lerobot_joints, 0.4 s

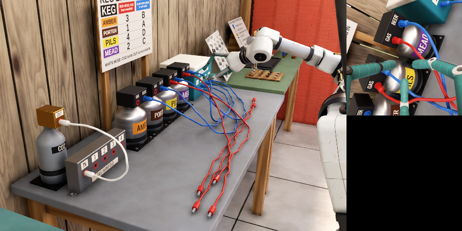R joints 128 86 -91 113 -120 60 43, 703 -450 220, 86 -16 -48, -47 9 -88, 31, tips 0 -22 199, 19 11 199, -19 11 200. Torso joints 159. Base. Camera 35 956 643, 48 -80 -37, -86 -52 0
{"j1.pos": 127.7, "j2.pos": 86.2, "j3.pos": -91.2, "j4.pos": 113.1, "j5.pos": -119.5, "j6.pos": 60.3, "j7.pos": 43.4, "grip.pos": 18, "thumb_x.pos": 0.0, "thumb_y.pos": -21.9, "thumb_z.pos": 199.4, "index_x.pos": 19.2, "index_y.pos": 10.9, "index_z.pos": 199.5, "middle_x.pos": -18.6, "middle_y.pos": 11.2, "middle_z.pos": 199.6, "t1.pos": 159.0, "forward.pos": 0.0, "left.pos": 0.0, "turn_left.pos": 0.0}

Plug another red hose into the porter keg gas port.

{"j1.pos": 126.2, "j2.pos": 90.6, "j3.pos": -88.8, "j4.pos": 112.8, "j5.pos": -123.4, "j6.pos": 73.6, "j7.pos": 49.8, "grip.pos": 18, "thumb_x.pos": 0.0, "thumb_y.pos": -21.7, "thumb_z.pos": 199.4, "index_x.pos": 19.2, "index_y.pos": 11.2, "index_z.pos": 200.0, "middle_x.pos": -18.7, "middle_y.pos": 11.4, "middle_z.pos": 200.0, "t1.pos": 159.0, "forward.pos": 0.0, "left.pos": 0.0, "turn_left.pos": 0.0}
